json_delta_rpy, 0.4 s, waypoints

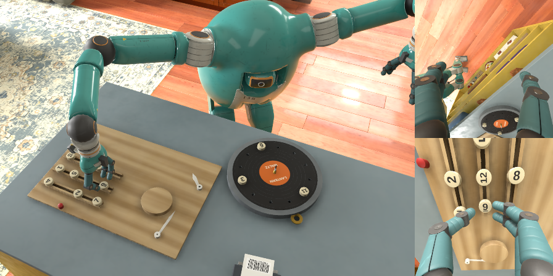R 421 -613 57, 0 0 -100, -79 61 0, 30, tips 0 -24 145, 12 23 147, -12 23 147. L 370 382 186, 0 0 -100, 100 -2 0, 126, tips 0 75 145, 12 -74 147, -12 -74 146. Base. Camera 1119 -456 986, -64 16 -75, 24 97 0

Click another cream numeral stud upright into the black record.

{"right": {"position": {"x": -0.4, "y": 1.1, "z": -18.7}, "thumb": {"thumb_x": 0.0, "thumb_y": 0.8, "thumb_z": -0.1}, "index": {"index_x": 0.0, "index_y": -0.3, "index_z": -0.1}, "middle": {"middle_x": 0.0, "middle_y": -0.4, "middle_z": -0.1}}, "left": {"position": {"x": 0.0, "y": -0.1, "z": -0.1}, "index": {"index_x": 0.0, "index_y": 0.7, "index_z": -0.4}, "middle": {"middle_x": 0.0, "middle_y": -0.1, "middle_z": -0.1}}, "base": {"forward": -0.1, "left": 0.0, "turn_left": 0.0}}
